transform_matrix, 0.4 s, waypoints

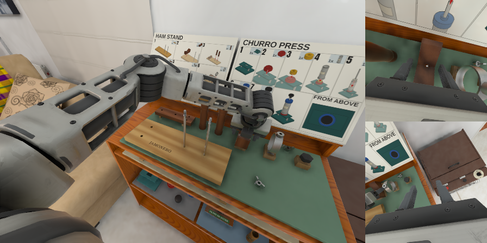R 434 -317 260, 51 -14 -85, -26 -97 0, 50. L 567 -11 55, 45 -2 -89, -4 -100 0, 66. Base. Camera 117 38 425, 70 34 -62, 44 -90 0
right matrix: 0.820 -0.259 0.511 0.434 -0.220 -0.966 -0.137 -0.317 0.529 0.001 -0.849 0.260; gripper: 0.050
left matrix: 0.890 -0.041 0.454 0.567 -0.036 -0.999 -0.018 -0.011 0.454 0.000 -0.891 0.055; gripper: 0.066
base: 0.000 0.000 0.000

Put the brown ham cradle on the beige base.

right matrix: 0.820 -0.259 0.511 0.434 -0.220 -0.966 -0.137 -0.317 0.529 0.000 -0.849 0.260
left matrix: 0.889 -0.041 0.456 0.570 -0.037 -0.999 -0.019 -0.011 0.456 0.000 -0.890 0.050
